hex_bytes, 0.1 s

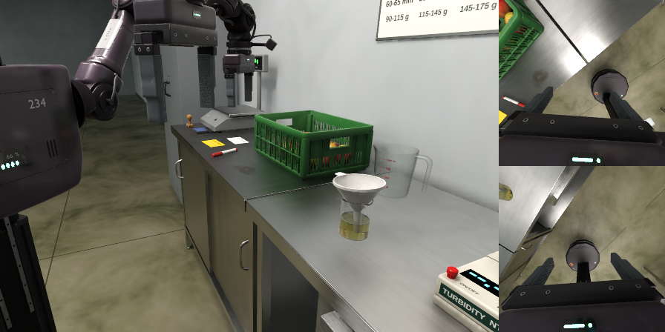R -85 60 420, 0 100 0, -36 0 -93, 110. L -26 114 901, 0 100 0, -36 0 -93, 110. Camera 1307, 0 33 94, 100 1 0

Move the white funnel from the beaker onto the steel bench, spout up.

7FE7FD8958008008000007FF7FE88E800800800000
